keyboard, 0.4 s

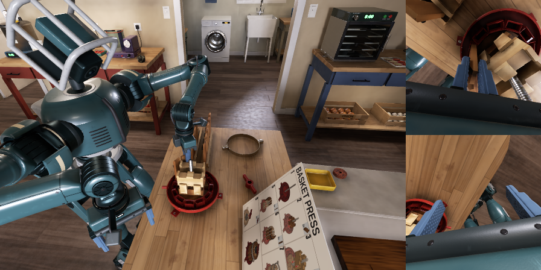R -196 500 261, 1 100 0, -83 1 -55, 106. L -76 568 603, 0 100 1, 40 1 -92, 16. Base. Camera 1504, -1 61 80, 100 2 0

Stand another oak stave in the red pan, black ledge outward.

L> r25 w1
